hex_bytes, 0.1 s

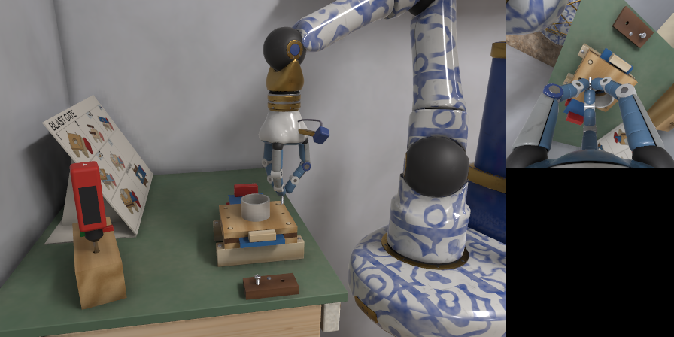R 54 264 693, 0 100 -1, -98 0 -18, 6, tips 0 -10 146, 10 6 147, -10 6 146. Base. Camera 1248, 0 31 95, 100 1 0

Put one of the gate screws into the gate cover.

7A07E682F800800800FFF800800800800800800800800800800800800
